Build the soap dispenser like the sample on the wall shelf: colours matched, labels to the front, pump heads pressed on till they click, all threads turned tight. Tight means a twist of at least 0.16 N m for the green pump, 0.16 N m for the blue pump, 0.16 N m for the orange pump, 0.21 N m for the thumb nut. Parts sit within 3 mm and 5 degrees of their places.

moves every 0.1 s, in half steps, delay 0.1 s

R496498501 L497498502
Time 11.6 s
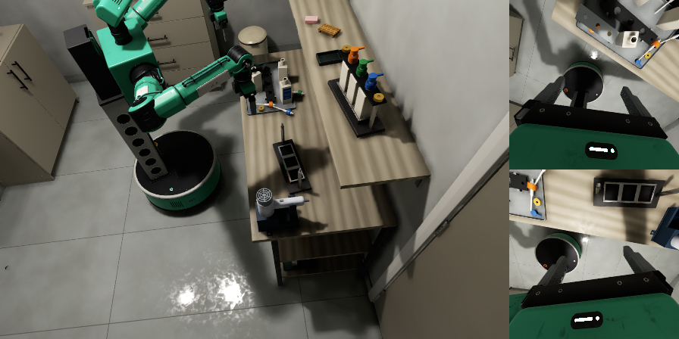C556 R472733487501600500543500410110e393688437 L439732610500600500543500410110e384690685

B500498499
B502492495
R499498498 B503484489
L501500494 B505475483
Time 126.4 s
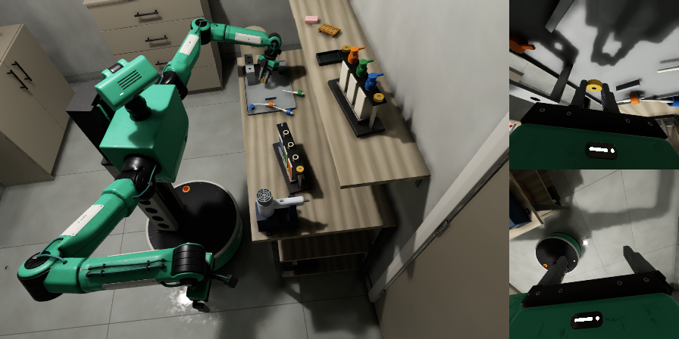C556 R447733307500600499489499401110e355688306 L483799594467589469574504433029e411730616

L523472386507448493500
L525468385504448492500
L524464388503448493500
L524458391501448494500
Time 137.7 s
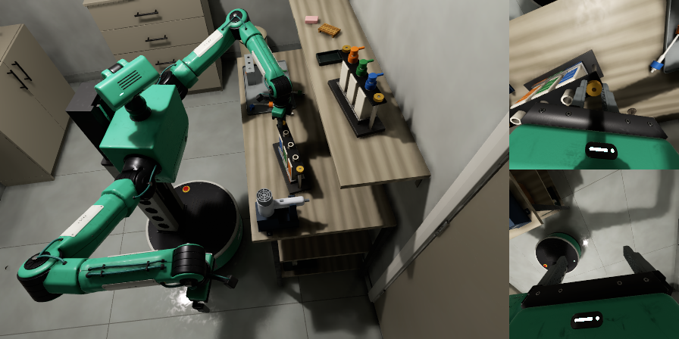C556 R447733307500600500489500401110e354688306 L506774494500600501547499588027e465700574

L499500498497608500500
L499500498498606501500
L499500498498608501500e504514502
L498500497498608501500
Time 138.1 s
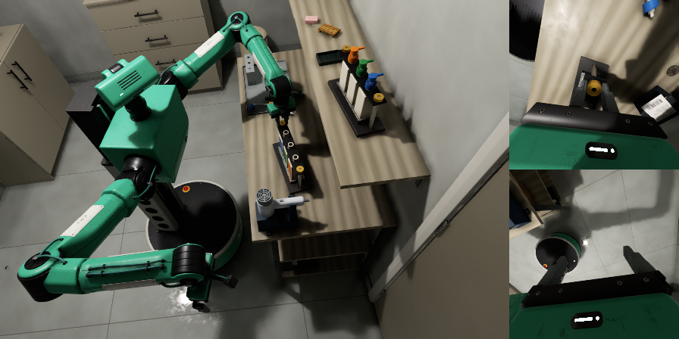C556 R447733307500600500489500401110e354689306 L506774494501600501597499526027e465704576

L498500497500608500500
L498500497498608501500e504512499
L496500498498606501500
L496500498498608501500
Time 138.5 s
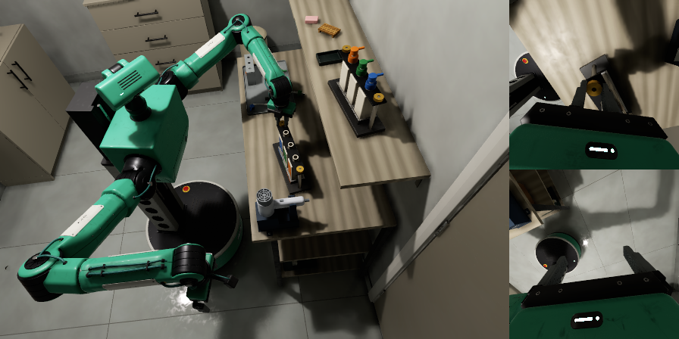C556 R447733307500600499489500401110e354689306 L506774494501600501590500456027e466706576

L496500498498610501500e504514499
L496500498498608501500
L496500498498608501500
L496500498498606501500e503510500
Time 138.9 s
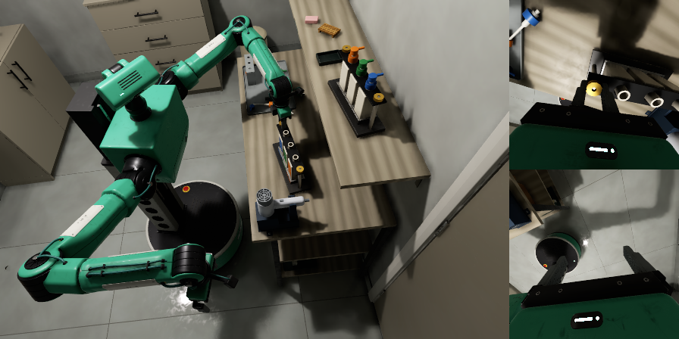C556 R447733307500600500489500401110e354689306 L506774494501600501519501402027e466709577

L496500498498608501500
L496500498498610501500
L496500498498602501500e503510500
L496500498498564501500
